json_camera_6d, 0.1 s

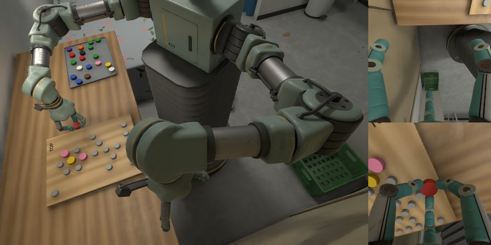R -459 7 857, 4 52 86, 57 -72 40, 26, tips 0 -21 146, 18 10 146, -18 10 146. L -24 161 486, 4 53 85, -75 -54 37, 142, tips 0 82 147, 71 -41 147, -71 -41 147. Base. Camera 1574, -4 -53 -85
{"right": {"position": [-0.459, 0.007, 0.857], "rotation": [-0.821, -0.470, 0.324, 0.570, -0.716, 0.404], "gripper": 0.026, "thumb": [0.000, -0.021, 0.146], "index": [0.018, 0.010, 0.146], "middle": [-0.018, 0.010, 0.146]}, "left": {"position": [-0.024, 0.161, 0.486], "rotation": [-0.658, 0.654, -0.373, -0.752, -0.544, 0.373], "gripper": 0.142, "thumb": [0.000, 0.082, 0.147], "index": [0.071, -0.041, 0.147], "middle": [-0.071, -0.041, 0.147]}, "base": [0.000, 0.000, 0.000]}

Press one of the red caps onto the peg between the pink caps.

{"right": {"position": [-0.455, 0.068, 0.821], "rotation": [-0.784, -0.509, 0.355, 0.619, -0.681, 0.391], "gripper": 0.011, "thumb": [0.000, -0.013, 0.142], "index": [0.005, 0.003, 0.140], "middle": [-0.007, 0.003, 0.141]}, "left": {"position": [-0.024, 0.161, 0.486], "rotation": [-0.658, 0.654, -0.374, -0.752, -0.544, 0.373], "gripper": 0.142, "thumb": [0.000, 0.082, 0.147], "index": [0.071, -0.041, 0.147], "middle": [-0.071, -0.041, 0.147]}, "base": [0.000, 0.000, 0.000]}
